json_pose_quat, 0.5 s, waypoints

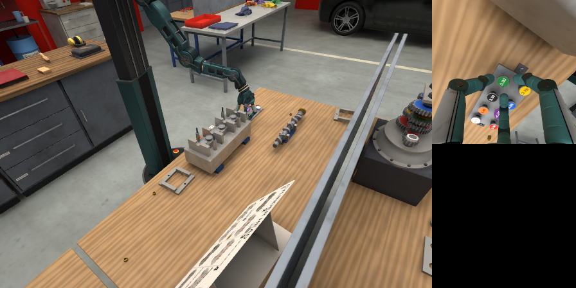R 574 -32 40, 0 0 -100, -95 32 0, 40, tips 0 -29 152, 24 14 152, -25 14 152. Base. Camera 791 -1145 799, -26 72 -65, 95 30 -6
{"arm": {"position": [0.574, -0.032, 0.040], "rotation": [0.000, 0.582, -0.813, 0.000], "gripper": 0.040, "thumb": [0.000, -0.029, 0.152], "index": [0.024, 0.014, 0.152], "middle": [-0.025, 0.014, 0.152]}, "base": [0.000, 0.000, 0.000]}

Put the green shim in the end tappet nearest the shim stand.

{"arm": {"position": [0.574, -0.032, 0.030], "gripper": 0.023, "thumb": [0.000, -0.019, 0.152], "index": [0.017, 0.010, 0.152], "middle": [-0.017, 0.010, 0.152]}}
